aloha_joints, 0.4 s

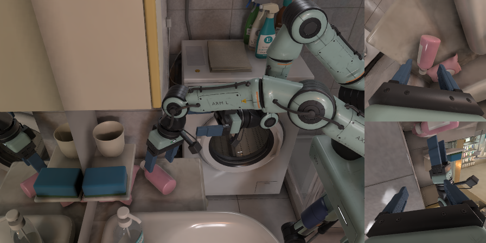R joints -27 39 -31 138 -11 -93 0, 468 -123 166, 97 20 11, -20 98 0, 91. L joints -38 66 -38 47 12 60 -34, 576 -41 80, 25 -2 -97, 74 65 18, 65. Torso joints 328. Camera 524 591 753, -2 -77 -64, -100 3 0
[-0.668, 1.156, -0.671, 0.828, 0.205, 1.050, -0.590, 0.69, -0.463, 0.675, -0.548, 2.406, -0.188, -1.625, -0.007, 0.97, 0.328]

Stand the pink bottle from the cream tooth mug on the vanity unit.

[-0.662, 1.165, -0.669, 0.809, 0.203, 1.065, -0.591, 0.73, -0.463, 0.676, -0.548, 2.406, -0.189, -1.626, -0.007, 0.97, 0.328]
